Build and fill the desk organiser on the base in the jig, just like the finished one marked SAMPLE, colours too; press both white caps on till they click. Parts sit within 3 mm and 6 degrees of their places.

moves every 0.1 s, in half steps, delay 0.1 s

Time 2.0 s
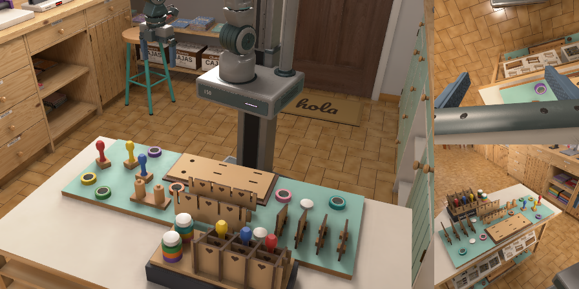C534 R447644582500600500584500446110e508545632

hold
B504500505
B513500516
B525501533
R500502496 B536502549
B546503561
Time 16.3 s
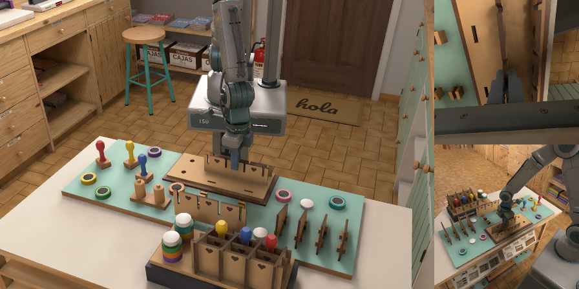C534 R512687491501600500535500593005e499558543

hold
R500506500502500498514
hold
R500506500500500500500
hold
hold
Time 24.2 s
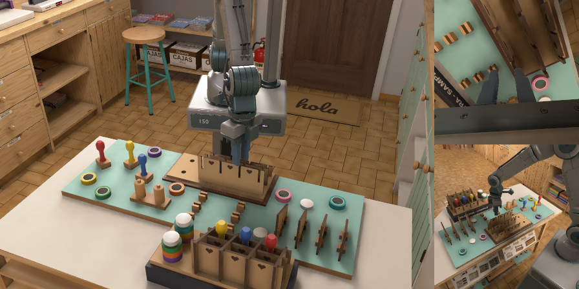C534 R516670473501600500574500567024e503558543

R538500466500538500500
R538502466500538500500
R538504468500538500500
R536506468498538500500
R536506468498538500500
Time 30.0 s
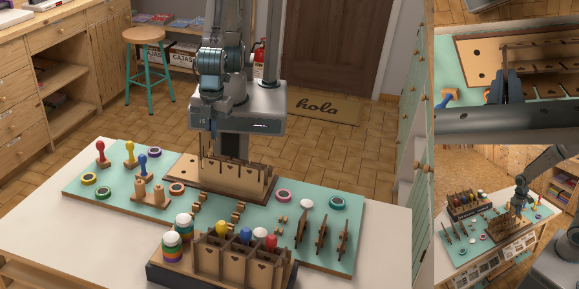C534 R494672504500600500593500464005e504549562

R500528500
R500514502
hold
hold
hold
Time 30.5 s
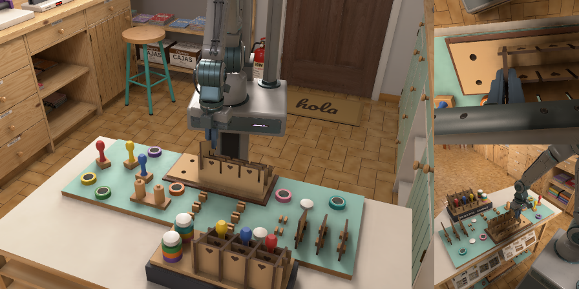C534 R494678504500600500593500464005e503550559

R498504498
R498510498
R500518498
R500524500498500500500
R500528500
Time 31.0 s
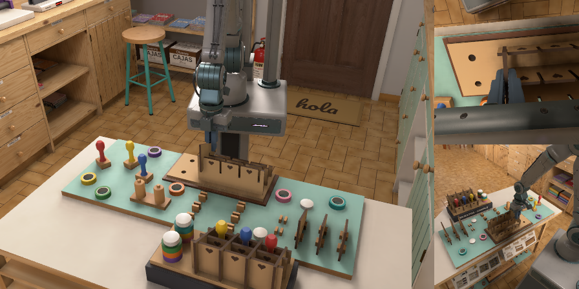C534 R494681504500600500593500464005e503551556

R500530500
R500530500
R500530500
R500524500
R500518500
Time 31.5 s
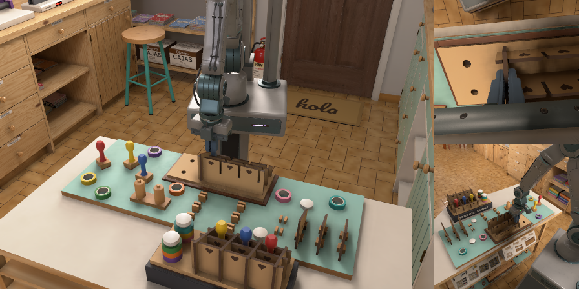C534 R494689504500600500593500464005e502554549

R500510500
hold
hold
R500504500500500500513
hold
hold
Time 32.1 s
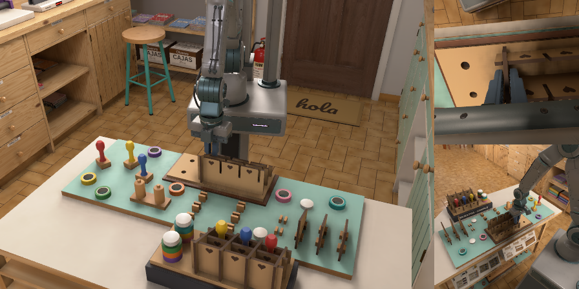C534 R494690504500600500593500464018e502555548

hold
hold
hold
R500474500
R500444500
R504418498
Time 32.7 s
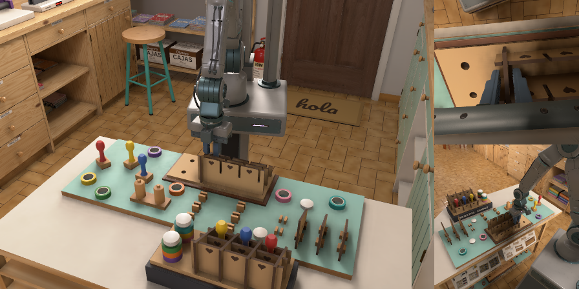C534 R494686504500600499593500464018e503552553

R513412489
R536430464
R559456440502500500506
R574478427
R578488425500500500500
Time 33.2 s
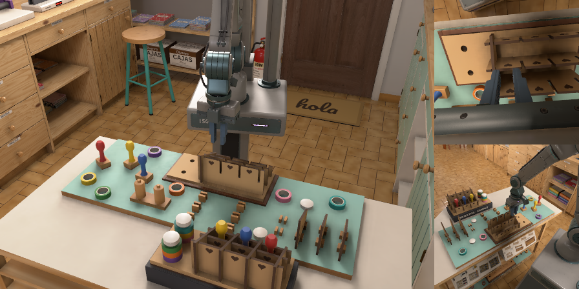C534 R503669495500600500593500464024e507550558

R578494427
R578500425
R578504425
R578506425
R576510425
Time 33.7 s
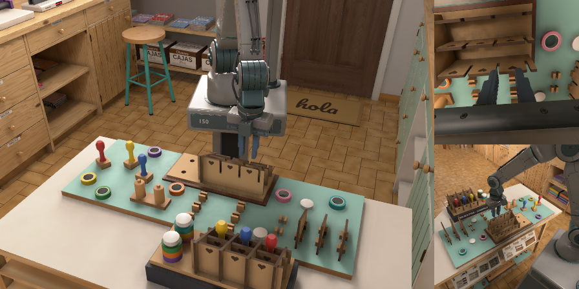C534 R523669475500600500593500464024e515558544

R576514425
R576518427
R574522429
R572530430
R570536432
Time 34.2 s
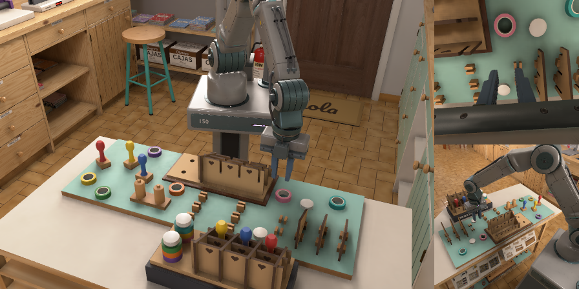C534 R543673456500600500593500464024e525572528

R557538445
R540534462
R519520481
R508506494
hold
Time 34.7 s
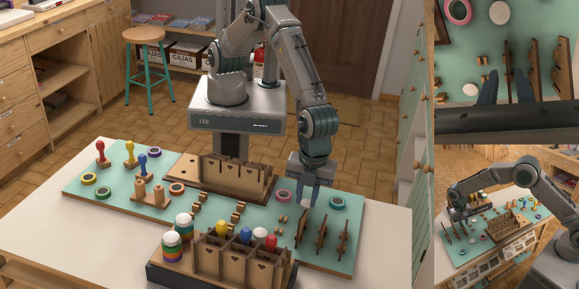C534 R554681445500600500593500464024e530582520

hold
R498522500
R498546500
R498558500
R500550500
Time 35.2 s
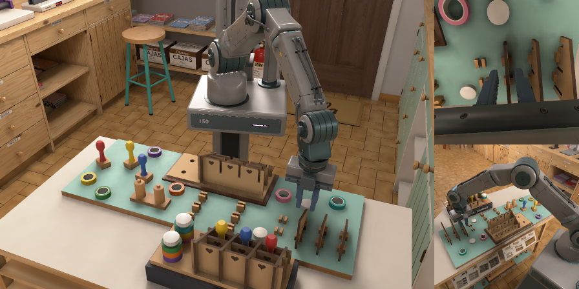C534 R554687445501600500593499464024e531585518

R500534500498500500500
R500520500498500500476
R500508500
hold
hold
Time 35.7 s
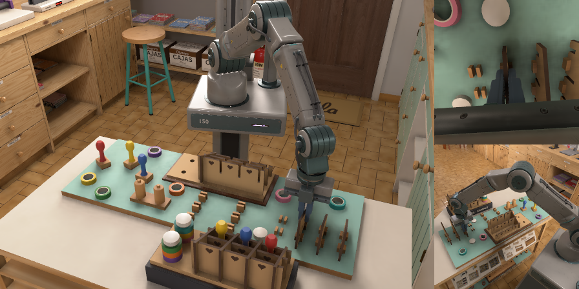C534 R554694445501600499593499464005e531587516

R498476502
R496450504
R489422513
R479412523
R464414538
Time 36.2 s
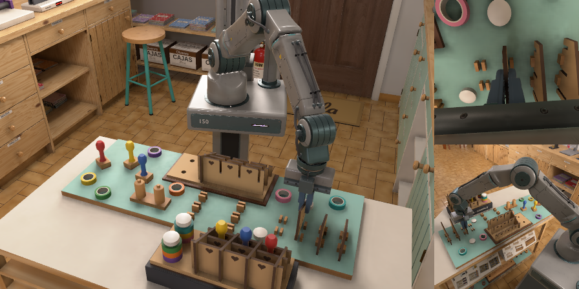C534 R553682447501600499593499464005e529578522

R451428553
R442444566
R438456570
R434468574
R432476576
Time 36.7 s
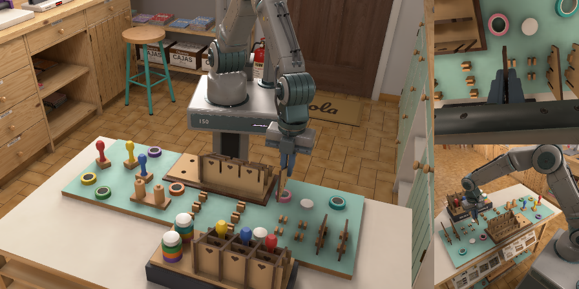C534 R539666462501600499593499465005e520561539

R432482576502500500500
R432488576
R430496576
R431500578
R433506578
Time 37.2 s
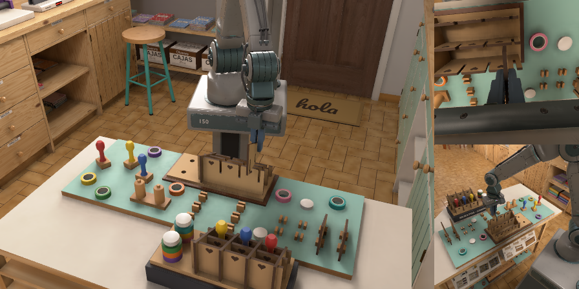C534 R521663483501600499594499465005e511551556

R434510574
R446514561
R461514546
R479510525
hold
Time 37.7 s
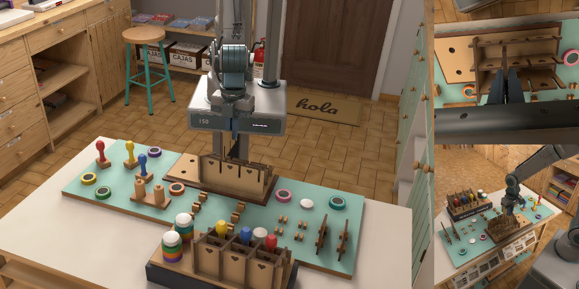C534 R507666499501600499593499464005e507548566

hold
hold
hold
R498510498
R498524498
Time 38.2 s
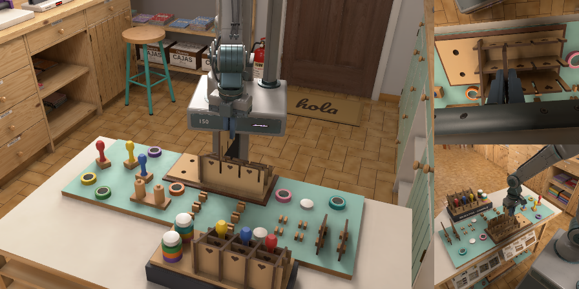C534 R507666499500600499593499465005e507548565

R498540498
R500548500
R500542500
R500530500
hold
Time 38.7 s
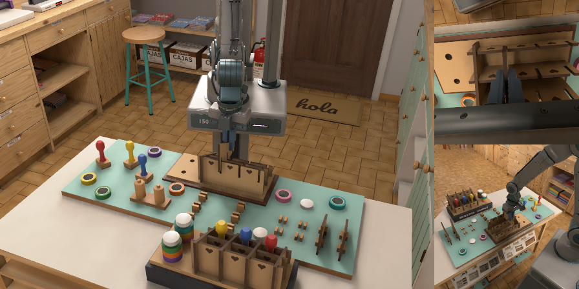C534 R507677499500600500593499464005e508551557

R500504502
hold
hold
R502506500502500500500
R502512500
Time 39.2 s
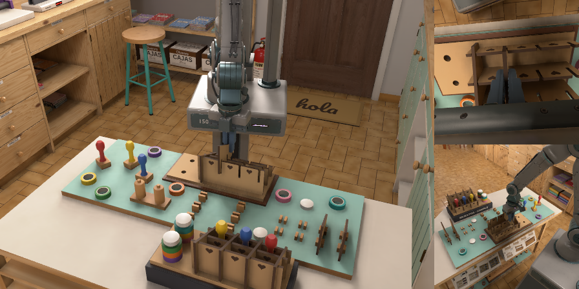C534 R507678499500600500593499464005e508551556

R502520500
R500524500
R500528500
R500528500
R500530500
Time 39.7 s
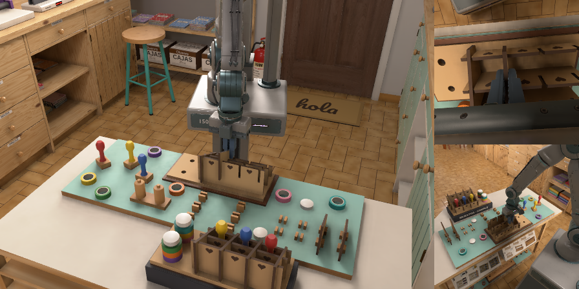C534 R507684499500600500593500464005e508554551

R500530500
R500524500
R500518500
hold
hold
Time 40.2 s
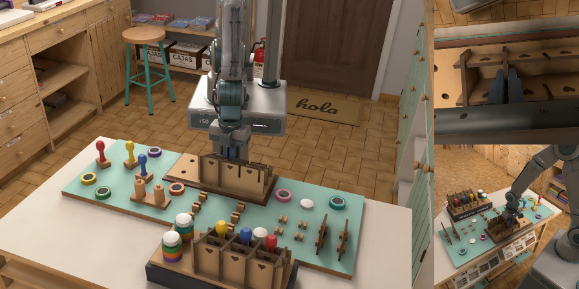C534 R507689499500600500593500464005e508556546

R500504500500500500513
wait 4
R500500500
hold
hold
R500474500
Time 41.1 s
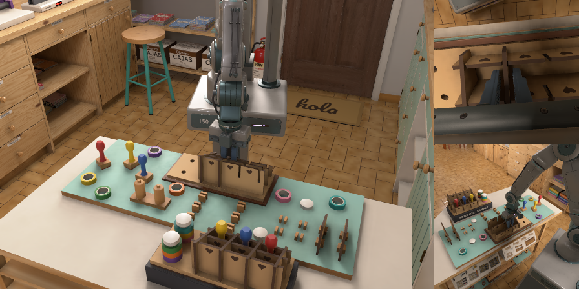C534 R507690499500600500593500464018e508556546

R500446500
R504422496
R513418487
R536438464
R559466442502500500506
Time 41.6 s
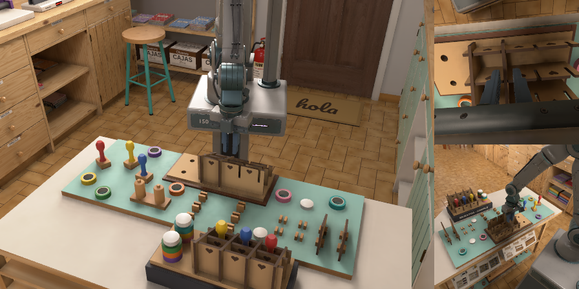C534 R509674497500600499593499464018e509551558

R574488427
R576494425500500500500
R574498427
R574500427
R576504427e543536449
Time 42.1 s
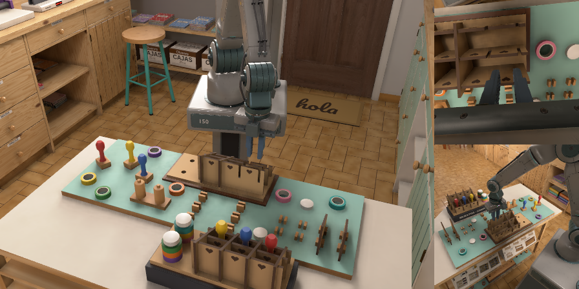C534 R528671478500600501593500464024e516558545

R574506427498500500500
R574508427
R572512428
R574516429
R574518429
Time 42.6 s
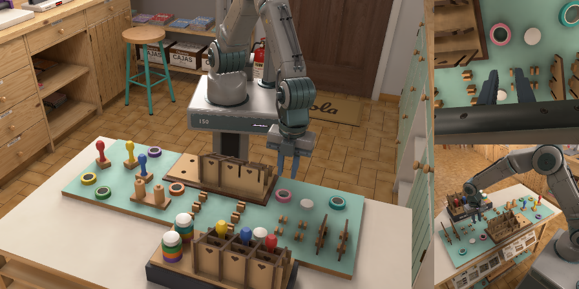C534 R548673459500600500593500464024e528570530

R572522430
R568528432
R557530445
R542526461
R521514481
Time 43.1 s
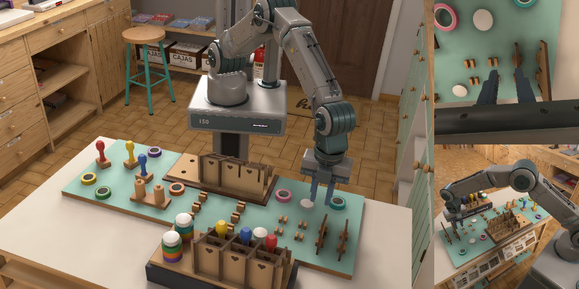C534 R565680442500600500593500464024e537588518

R506504492
hold
R498500500
hold
hold
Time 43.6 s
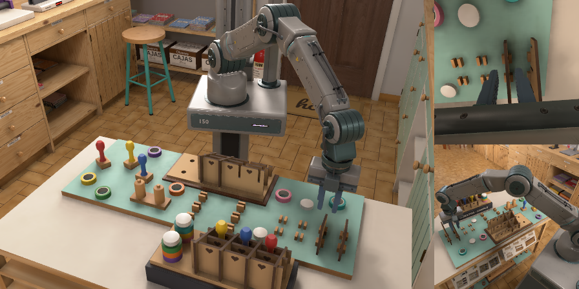C534 R566681441501600500593499464024e537589517

R500522500
R500546500
R500558500
R500550500
R500534500
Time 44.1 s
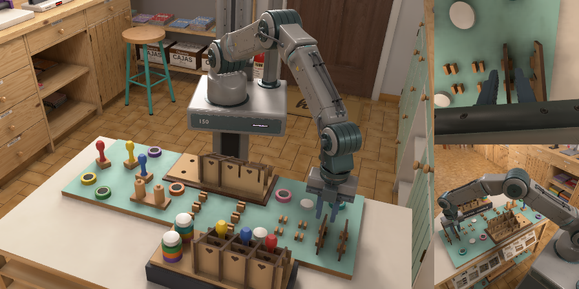C534 R566691441501600500593500464024e538593515

R500520500
hold
hold
R500500500500500500476
hold
R500502500
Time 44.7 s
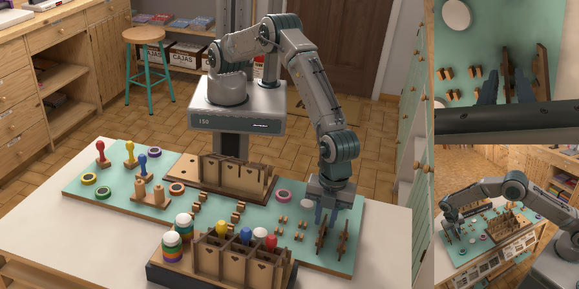C534 R566694441501600500593499464010e538595514

hold
hold
hold
R498472500
R496442504
R483416519
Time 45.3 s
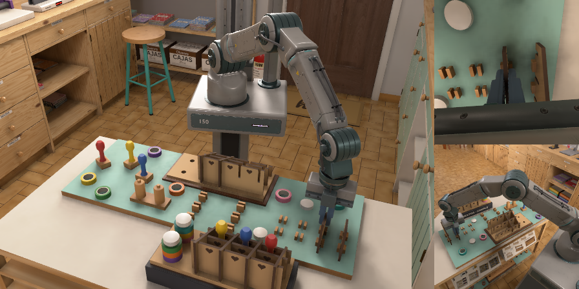C534 R566688441501600500593499464005e538592516

R468412536
R451418553
R440436568
R433452578
R429464582
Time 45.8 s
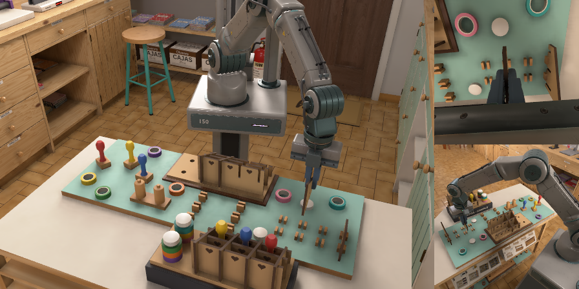C534 R554670455501600499593499464005e529570531

R425474585
R425482585
R425488587
R425494587
R425498587
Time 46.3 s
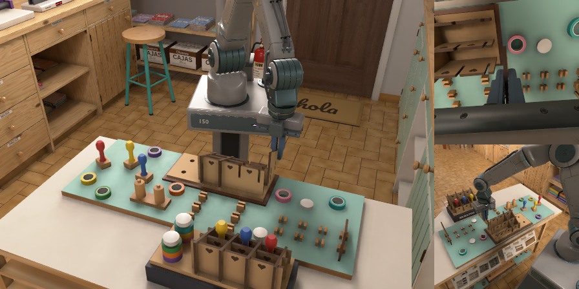C534 R534665478501600499593499464005e518555549

R427502583
R440504570
R455506553
R476506528
R490502509
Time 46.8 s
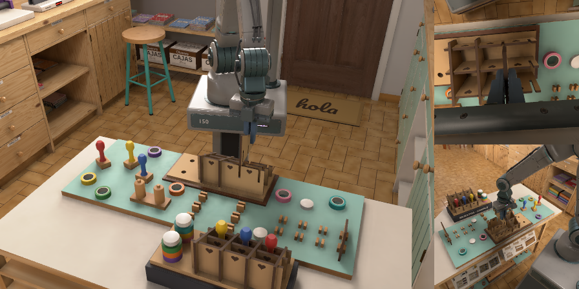C534 R520666494500600499593499464005e512550561

hold
hold
R502512500
R502526500
R502542500
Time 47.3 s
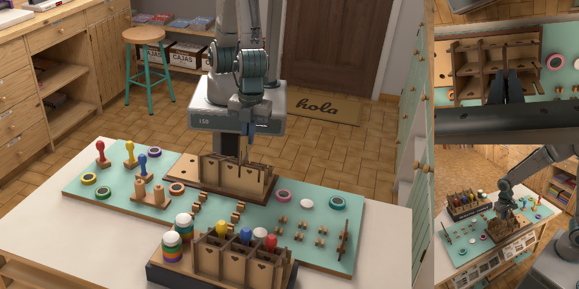C534 R520669494500600500593500464005e512550559

R500548498
R500542500
R500528500
R498512502
R498504500
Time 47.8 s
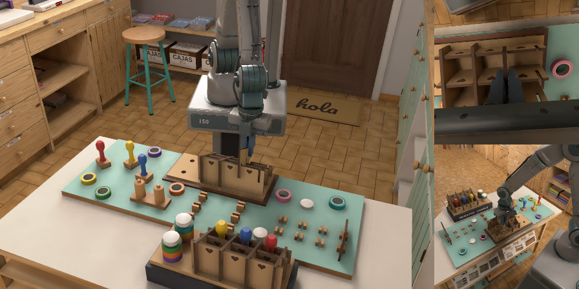C534 R520677494500600500593500464005e513553553

hold
hold
R500510500
R500522500
R500530500
R500530500
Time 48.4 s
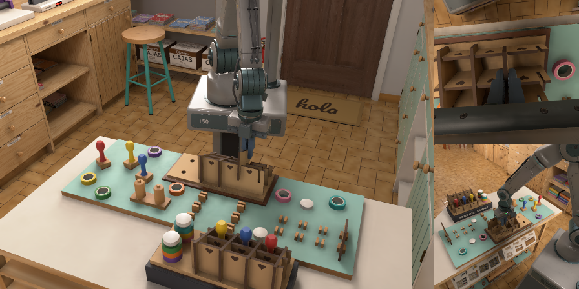C534 R520681494500600500593500464005e514554550

R500530500
R500530500
R500524500
R500518500
R500514500
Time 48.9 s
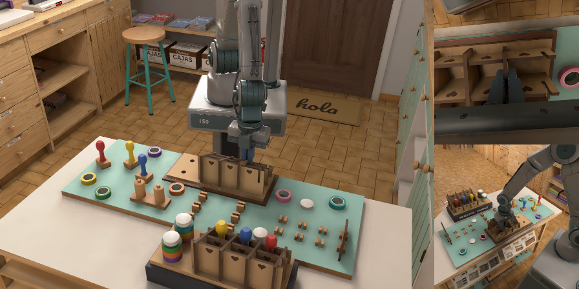C534 R520688494500600500593500464005e515557545

R500512500
hold
hold
R500506500502500500513
hold
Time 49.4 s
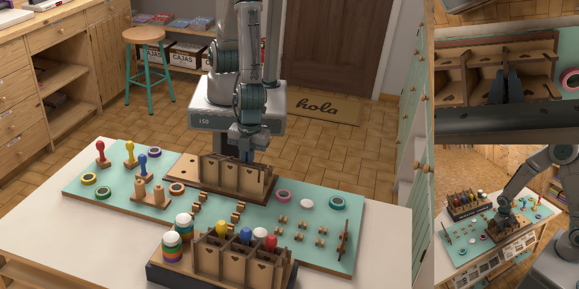C534 R520690494500600500593500464018e515558544

R500502500500500500500
hold
hold
hold
R500474500
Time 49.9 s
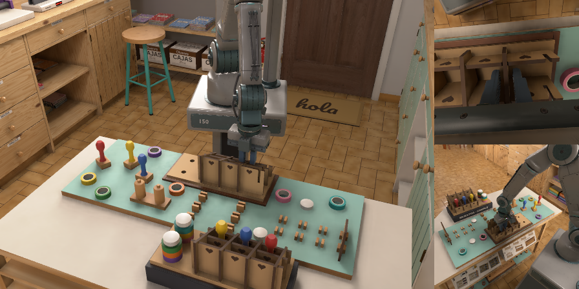C534 R520690494500600500593500464018e515558544

R502446500
R506422496
R511418487
R534438464
R559466442500500500506
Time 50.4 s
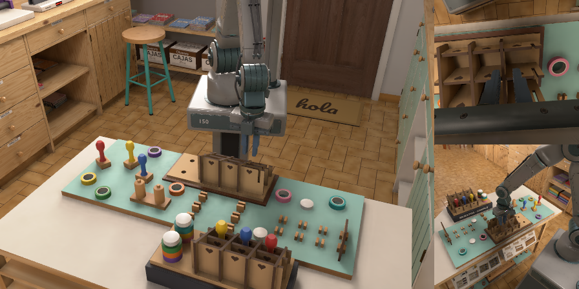C534 R523673491500600500593500464018e514553554

R572488428
R574494427
R572498428
R574500427
R574504427
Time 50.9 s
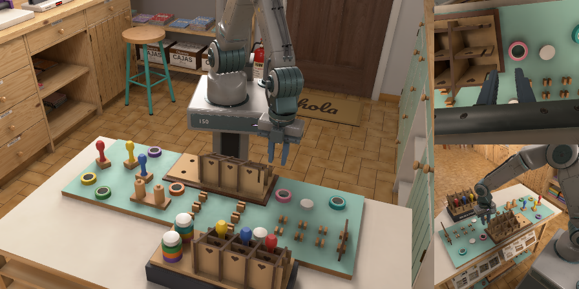C534 R543671472500600500593500464024e523561541

R574506427
R572508428
R572510428
R572514430
R572518430
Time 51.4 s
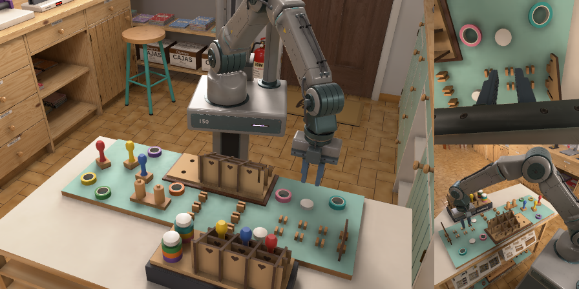C534 R562673452500600501593500464024e533576526

R572524430
R568528434
R557528447
R540524460
R521514479
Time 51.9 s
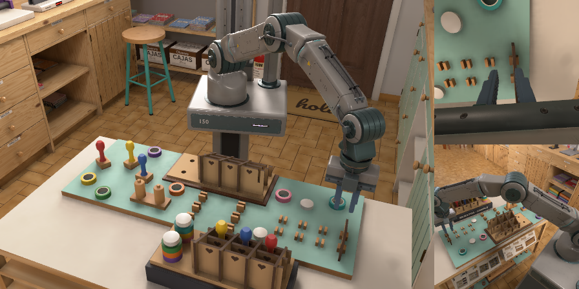C534 R578680437500600501593500464024e543598514

R508506492
hold
hold
R498522500
R498546500498498500500
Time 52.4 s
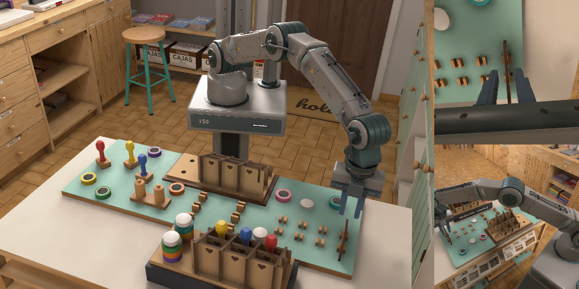C534 R579682436501600500593499464024e543600513

R498558498
R500550498
R500534500
R500518500500502500476
R500508502
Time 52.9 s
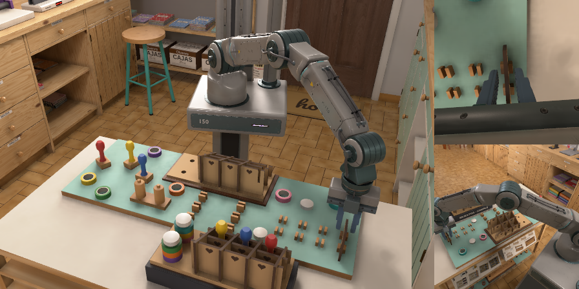C534 R578693436501600500593499464013e544605512

R500504500500500500500
hold
hold
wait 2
R498476502
R496446504
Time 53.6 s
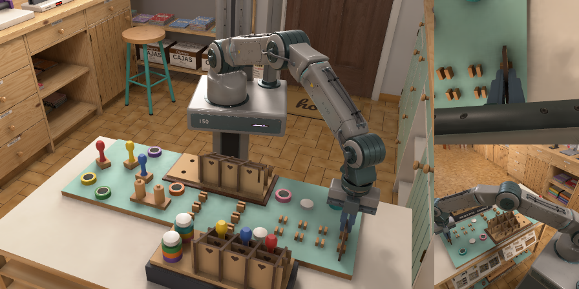C534 R578692436501600500593499464005e544604512

R485416517
R470408534
R453416553
R440434568
R432452576
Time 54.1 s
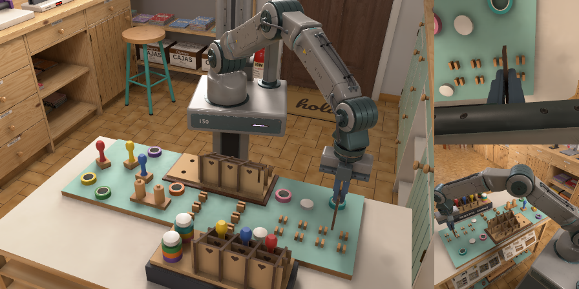C534 R570672446501600499594499465005e537582523

R429464582
R427474585
R427480585502500500500
R427486585
R427492587
